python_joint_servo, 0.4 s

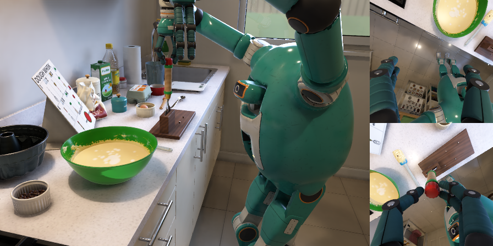R joints 114 61 -66 98 115 -106 -149, 411 -144 296, 1 0 -100, -80 -60 -1, 29, tips 0 -24 145, 12 23 146, -12 22 147. L joints 134 72 -87 79 122 -115 130, 424 279 400, 0 1 -100, 0 -100 -1, 126, tips 0 75 145, 12 -74 147, -12 -74 147. Torso joints 481. Base. Camera 522 978 497, -15 -92 -37, -99 15 2
right.servo_j([1.987, 1.059, -1.150, 1.708, 2.015, -1.856, -2.600])
right.gripper.move(0.029)
right.move_thumb(0.000, -0.024, 0.145)
right.move_index(0.012, 0.023, 0.146)
right.move_middle(-0.012, 0.022, 0.147)
left.servo_j([2.338, 1.265, -1.526, 1.379, 2.125, -2.006, 2.262])
left.gripper.move(0.126)
left.move_thumb(0.000, 0.075, 0.145)
left.move_index(0.012, -0.074, 0.147)
left.move_middle(-0.012, -0.074, 0.147)
torso.move(0.481)
base.move(0.000, 0.000, 0.000)

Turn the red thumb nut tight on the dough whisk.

right.servo_j([1.985, 1.063, -1.150, 1.708, 2.015, -1.857, -2.602])
right.gripper.move(0.006)
right.move_thumb(0.000, -0.002, 0.138)
right.move_index(0.012, 0.007, 0.142)
right.move_middle(-0.012, 0.005, 0.141)
